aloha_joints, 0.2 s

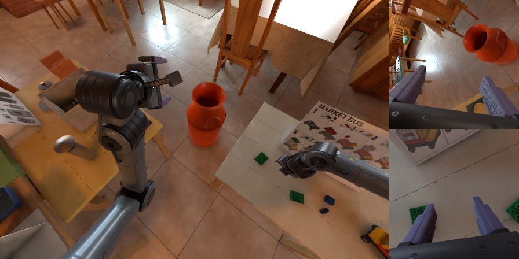R joints 60 77 -93 116 -63 -39 -1, 359 -451 73, 19 -27 -94, -82 -58 0, 64. L joints 35 -9 -17 126 5 -110 101, 540 74 482, 74 -27 -61, -64 -2 -77, 94. Torso joints 427. Base. Camera 222 -3 799, 44 -2 -90, -5 -100 0
[0.616, -0.161, -0.302, 2.202, 0.094, -1.923, 1.757, 1.00, 1.046, 1.342, -1.619, 2.019, -1.092, -0.681, -0.020, 0.68, 0.427, 0.000, 0.000, 0.000]

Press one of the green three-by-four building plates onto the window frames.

[0.615, -0.162, -0.300, 2.202, 0.095, -1.923, 1.754, 1.00, 1.061, 1.186, -1.597, 1.941, -1.180, -0.690, 0.063, 0.68, 0.427, 0.000, 0.000, 0.000]
